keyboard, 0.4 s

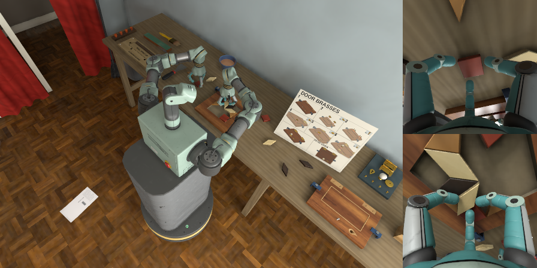R 207 1145 1027, 3 100 0, -92 2 40, 30, tips 0 -30 133, 18 10 132, -16 10 132. L 28 1154 1219, 0 100 0, 66 0 75, 60, tips 0 38 140, 33 -19 140, -33 -19 140. Base. Camera 1995, 4 83 56, 100 -4 0

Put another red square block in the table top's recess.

R> d3 r18 s1 e1 z31 thumb 0 -13 12 index 16 10 10 middle -17 10 10 L> f7 s1 x10 thumb 0 -3 -2 index -5 2 -6 middle 4 2 -5
